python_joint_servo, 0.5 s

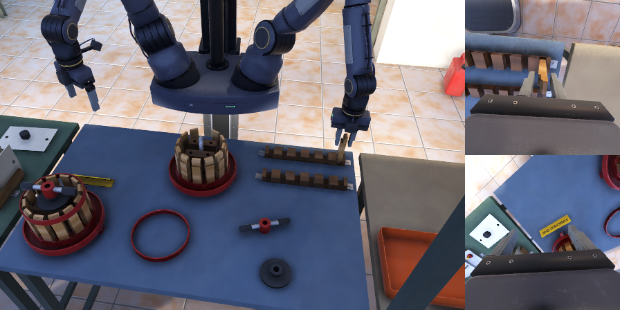R joints -12 5 -35 112 -19 58 21, 343 -371 249, 0 0 -100, 56 83 0, 100. L joints 38 23 -4 115 -27 30 -26, 316 439 93, 0 0 -100, 10 99 0, 30. Torso joints 571. Base. Camera 1242 119 931, -71 -3 -70, -5 100 0
right.servo_j([-0.214, 0.079, -0.612, 1.963, -0.330, 1.005, 0.367])
right.gripper.move(0.100)
left.servo_j([0.663, 0.404, -0.074, 2.016, -0.465, 0.531, -0.448])
left.gripper.move(0.030)
torso.move(0.571)
base.move(0.000, 0.000, 0.000)

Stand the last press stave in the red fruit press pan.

right.servo_j([-0.214, 0.078, -0.612, 1.962, -0.331, 1.006, 0.368])
left.servo_j([0.661, 0.416, -0.080, 2.017, -0.469, 0.518, -0.443])
left.gripper.move(0.000)
